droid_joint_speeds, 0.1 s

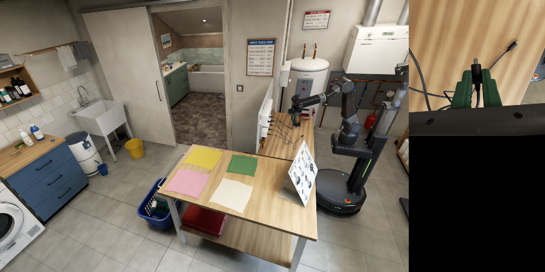R joints -22 31 74 -9 80 91, 560 99 221, -2 -18 -98, -92 -38 8, 13. Torso joints 456. Base. Camera 601 1948 1252, 37 -74 -56, -92 -39 -9

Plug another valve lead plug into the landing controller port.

[-0.12, -0.21, 0.00, -0.48, -0.24, -1.01, 1.00, 0.000, 0.000, 0.000, 0.00]
